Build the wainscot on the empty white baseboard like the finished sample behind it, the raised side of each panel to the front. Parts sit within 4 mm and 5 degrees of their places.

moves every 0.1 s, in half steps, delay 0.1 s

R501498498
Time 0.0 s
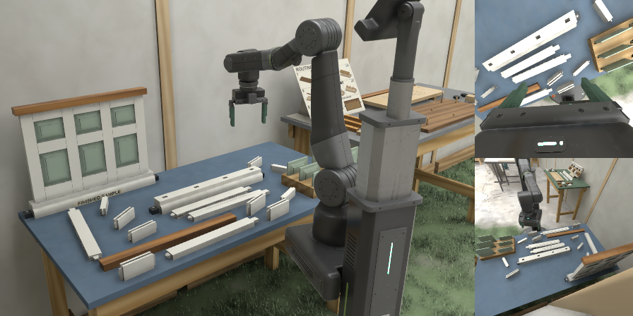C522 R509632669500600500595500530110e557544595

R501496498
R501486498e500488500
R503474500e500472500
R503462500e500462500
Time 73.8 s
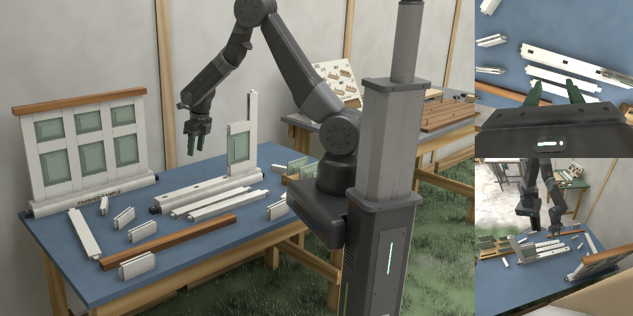C522 R459655652486599507545500589049e512526607

R472540456499434492500
R474546457499434492500
R474552460500436493500
R475558463500436493500
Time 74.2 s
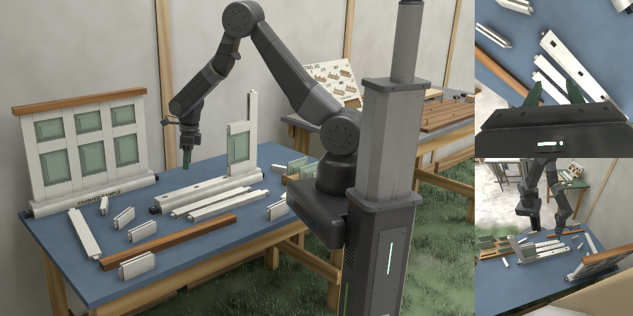C522 R453664643491600500496500600049e503534606

R480562466503440492500
R484564474505446493500
R488562482503454495500
R495556489502466497500
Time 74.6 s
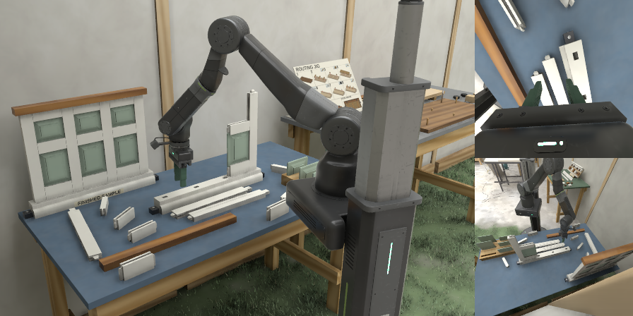C522 R447678636498600499452500588049e493544604

R499544494501478498500
R501530496
R501518498
R501506498
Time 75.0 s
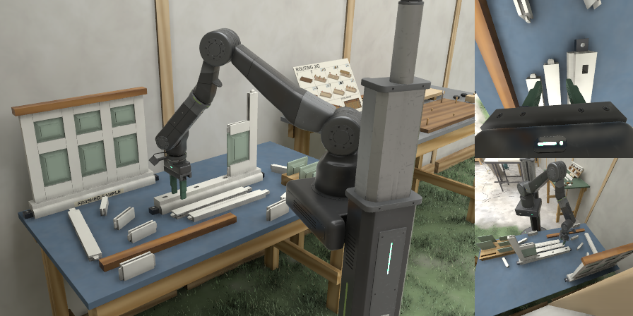C522 R446688634500600500437500578049e487552604

hold
hold
hold
R502510497
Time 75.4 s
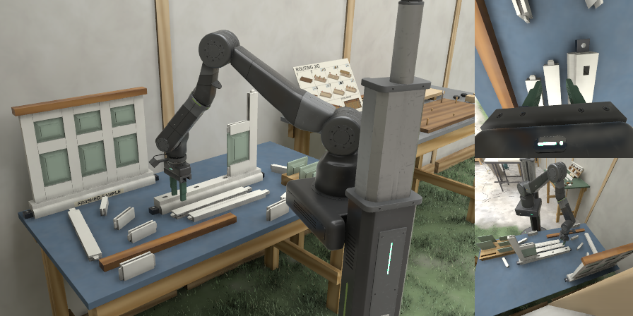C522 R446689634500600500438500578049e487553604

R502524494
R500540493
R501552496
R501552498
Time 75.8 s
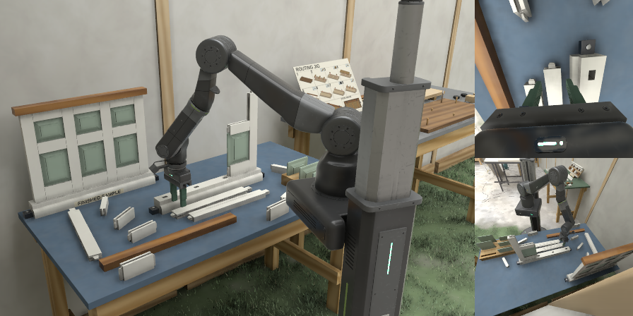C522 R446696633500600500438500578049e485557604

R501546498
R501534498
R501520498
R503508500
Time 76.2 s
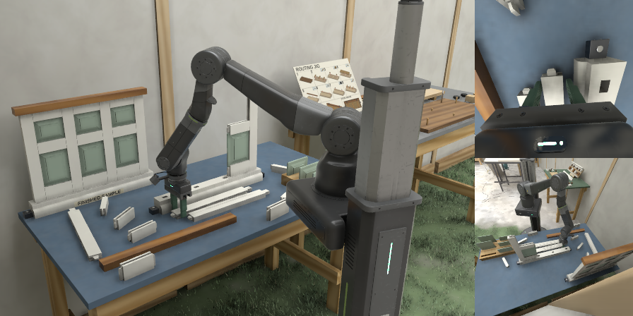C522 R446706633500600500438500578049e481565605

hold
hold
R501498498500500500497
hold
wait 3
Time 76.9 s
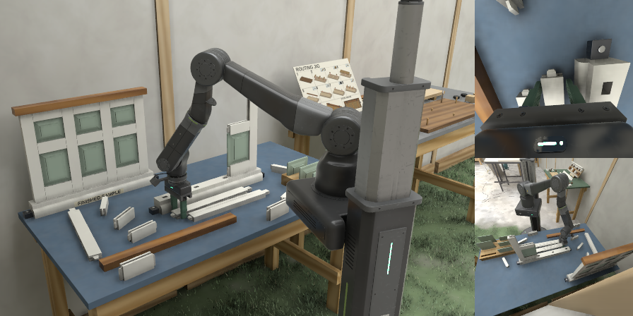C522 R446707633500600500438500578049e480566605

R502498501502500501497
hold
R501498498500500500497
hold
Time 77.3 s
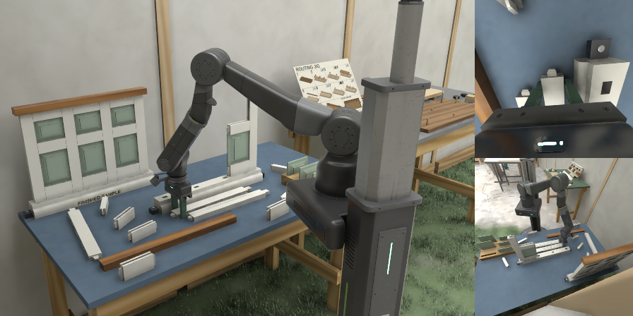C522 R446707633500600500438500578043e480566605

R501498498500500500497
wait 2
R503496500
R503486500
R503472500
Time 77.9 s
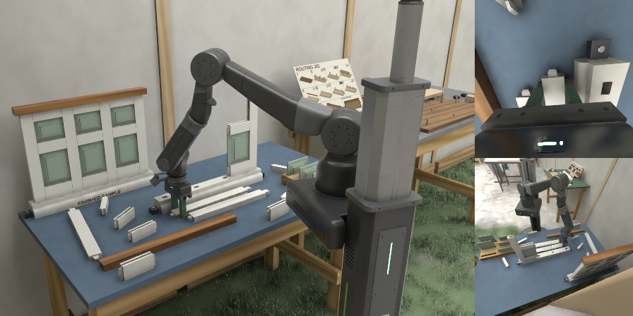C522 R446706633500600500438500578040e480566605

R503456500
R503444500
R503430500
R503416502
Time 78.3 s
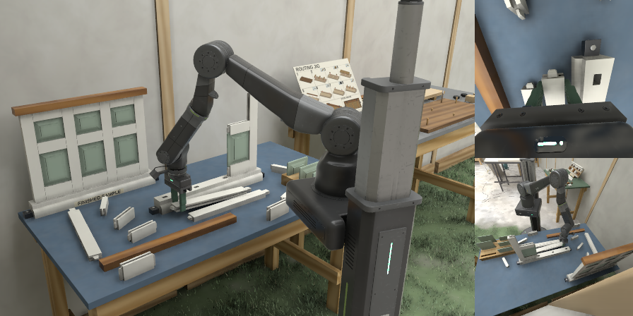C522 R446698633500600500438500578040e483559604

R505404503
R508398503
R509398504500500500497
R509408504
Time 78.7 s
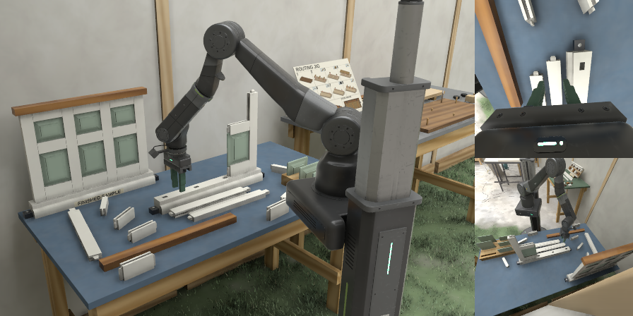C522 R447678634500600500438500578038e492544602

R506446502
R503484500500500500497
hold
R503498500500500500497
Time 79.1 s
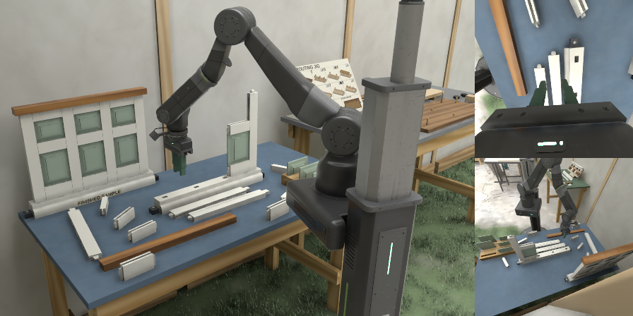C522 R448666634500600500438500578031e498536601

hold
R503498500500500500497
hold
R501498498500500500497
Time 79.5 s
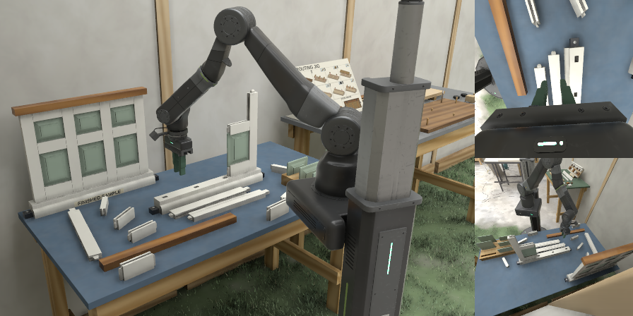C522 R448666635500600500438500578025e498536601

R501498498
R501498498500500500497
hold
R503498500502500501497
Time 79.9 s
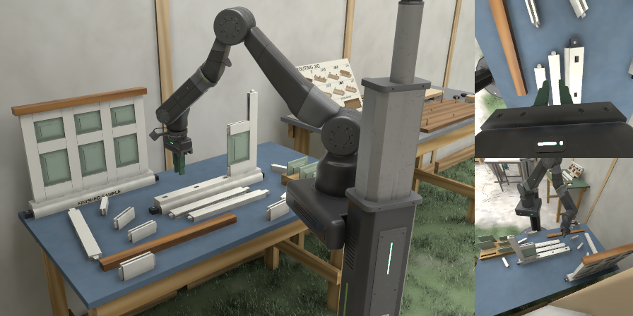C522 R448666634500600500438500578019e498536601

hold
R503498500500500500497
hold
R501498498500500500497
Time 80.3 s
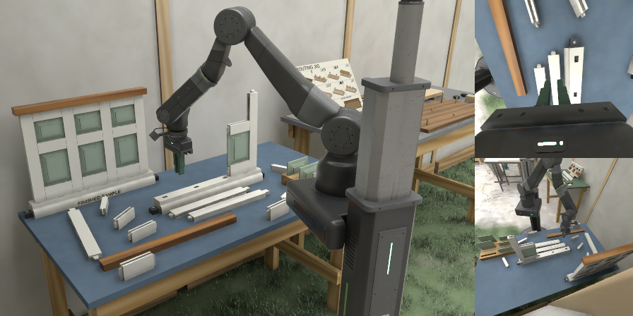C522 R448666634500600500438500578013e498536600

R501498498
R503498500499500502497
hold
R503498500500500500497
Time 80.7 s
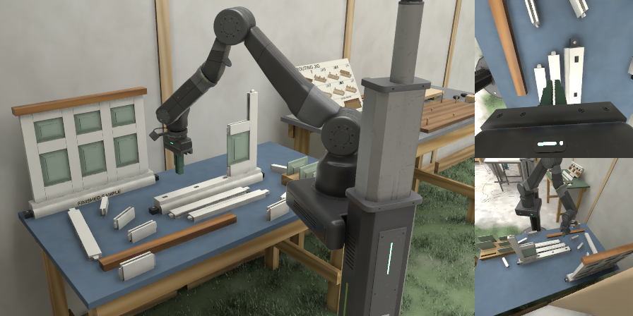C522 R448666634500600500438500578005e498536601

R501504498500500500540
R500516497500500500540
R497530498500500500540
R495546497500500500537
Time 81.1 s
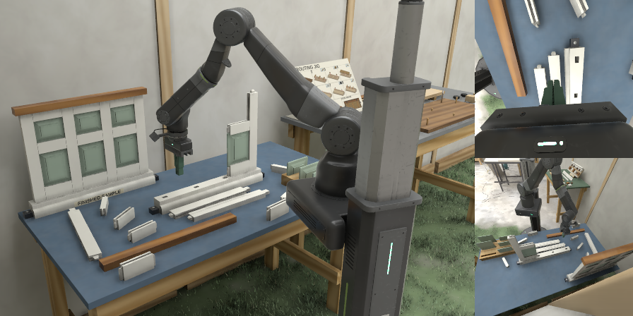C522 R448667634500600500438500578012e497537601

R495558497
R495564497
R495562497
R498552496
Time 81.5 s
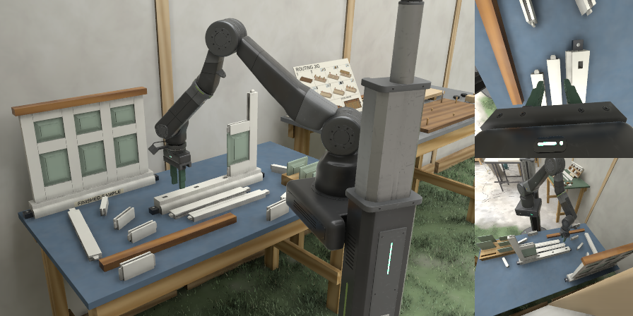C522 R446680634500600500438500578040e491546602

R500538497
R501524498
R501514498
hold
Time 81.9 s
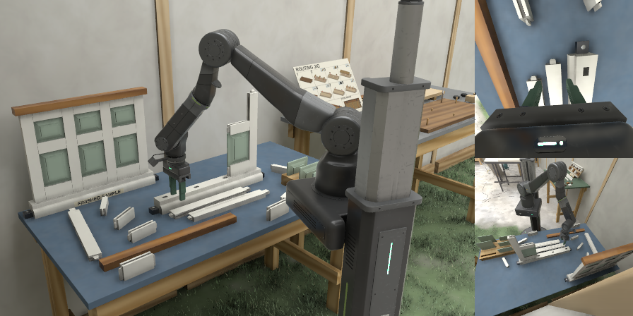C522 R446689633500600500438500578049e487553603

R503498500
hold
hold
R503510500
R503524500
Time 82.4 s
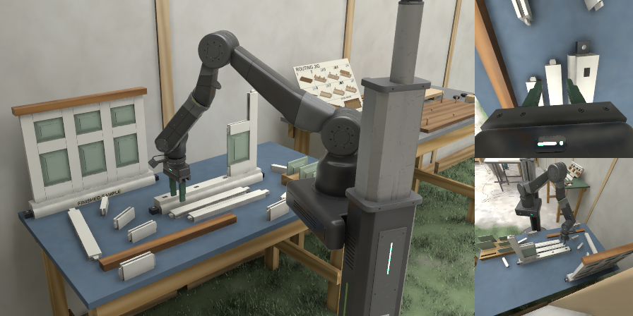C522 R446690633500600500438500578049e487553603

R502540501
R502552501
R503552500
R503544500
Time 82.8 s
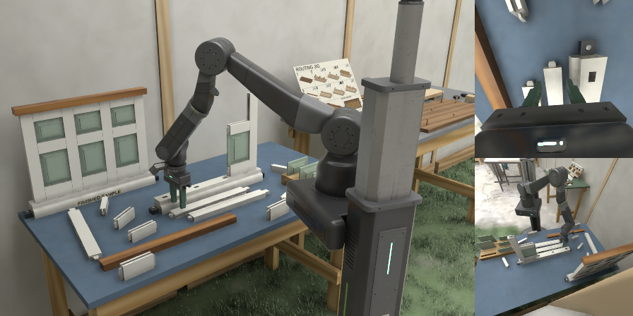C522 R446698634500600500438500578049e483560605

R503532500
R503520500
R503508500
hold
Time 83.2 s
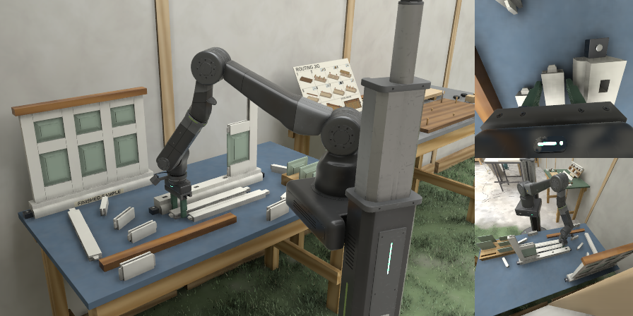C522 R446706634500600500438500578049e481566606

hold
R501498498500500500497
hold
hold
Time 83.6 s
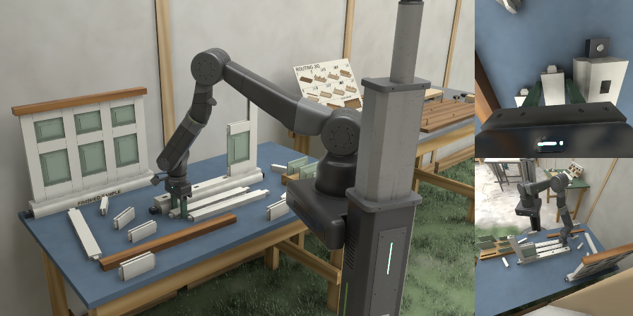C522 R446707634500600500438500578048e481566606

R503498500500500500497
hold
R503498500500500500497
hold
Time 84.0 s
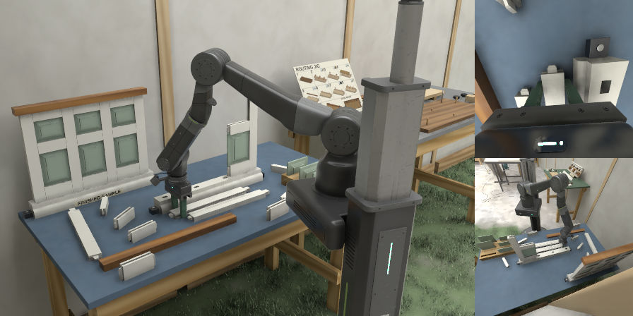C522 R446707634500600500438500578040e481566606

R501498498502500501497
hold
R501498498500500500500
hold
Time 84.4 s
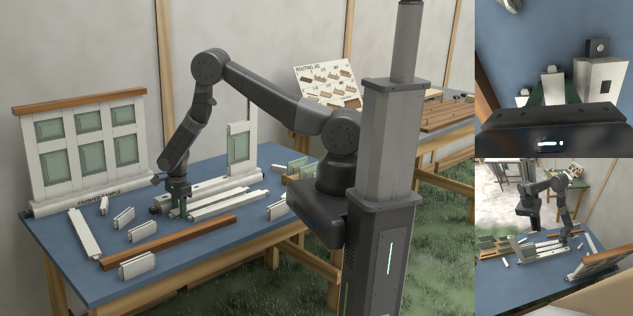C522 R446707634500600500438500578040e480566605

R502486501
R502472501
R503458500
R503444500
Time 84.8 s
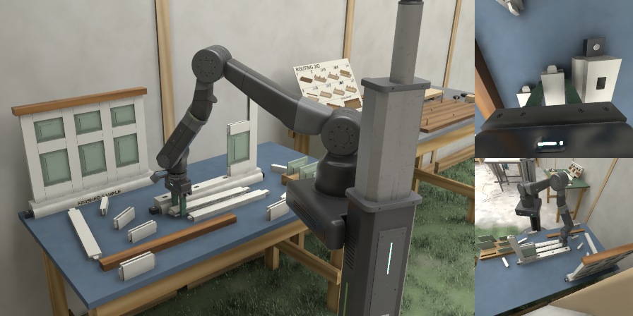C522 R446703634500600500438500578040e481564605

R503430500
R504418501
R506406502
R508400503
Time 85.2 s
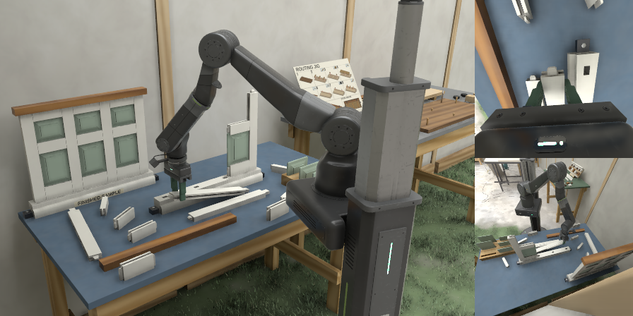C522 R447687634500600500438500578040e487553604

R507396505
R509396504
R511398505
R513398506
